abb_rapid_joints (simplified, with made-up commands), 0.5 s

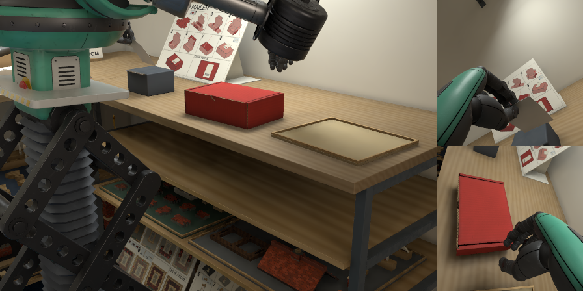R joints 63 37 -54 86 85 -75 -22, 524 -98 978, -16 2 -99, 46 89 -6, 20, tips 15 30 124, 21 64 125, 4 65 125, -13 65 122, -27 67 109. L joints -40 23 36 133 77 -12 -37, 404 401 1012, 79 1 -61, -61 0 -79, 0, tips 15 -41 123, 22 -52 125, 4 -53 124, -13 -48 121, -27 -50 109. Torso joints 306. Base. Camera -433 -971 1205, 62 71 -32, 75 -66 -1
T_ROB_R: MoveAbsJ [62.9,37.4,-54.3,86.1,84.8,-74.6,-21.9], v10, fine, tool0;
T_ROB_R: g_MoveTo 19.7;
T_ROB_R: Set_thumb [14.9,29.5,124.3];
T_ROB_R: Set_index [20.6,63.6,125.4];
T_ROB_R: Set_middle [3.9,64.7,125.2];
T_ROB_R: Set_ring [-12.6,65.3,122.0];
T_ROB_R: Set_little [-27.5,67.3,108.8];
T_ROB_L: MoveAbsJ [-40.3,22.9,35.7,132.5,77.1,-12.0,-37.0], v10, fine, tool0;
T_ROB_L: g_MoveTo 0.0;
T_ROB_L: Set_thumb [15.2,-40.8,123.0];
T_ROB_L: Set_index [21.5,-51.7,125.0];
T_ROB_L: Set_middle [4.5,-53.1,124.3];
T_ROB_L: Set_ring [-12.6,-48.3,120.5];
T_ROB_L: Set_little [-27.1,-50.0,109.0];
Set_torso [305.8];
Set_base [0.0,0.0,0.0];

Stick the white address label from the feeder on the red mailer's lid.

T_ROB_R: MoveAbsJ [63.8,35.9,-55.6,85.8,83.5,-74.9,-24.7], v20, fine, tool0;
T_ROB_R: g_MoveTo 19.1;
T_ROB_R: Set_thumb [14.8,29.7,124.3];
T_ROB_R: Set_index [20.6,63.5,125.4];
T_ROB_R: Set_middle [3.9,63.7,125.2];
T_ROB_R: Set_ring [-12.6,64.3,122.0];
T_ROB_R: Set_little [-27.5,66.3,108.8];
T_ROB_L: MoveAbsJ [-28.1,0.7,16.3,140.3,30.6,-21.4,-19.8], v300, fine, tool0;
T_ROB_L: Set_thumb [16.0,-47.5,120.7];
T_ROB_L: Set_index [20.4,-47.0,123.4];
T_ROB_L: Set_middle [4.6,-50.4,122.8];
T_ROB_L: Set_ring [-12.4,-48.6,120.9];
T_ROB_L: Set_little [-27.1,-49.9,109.0];
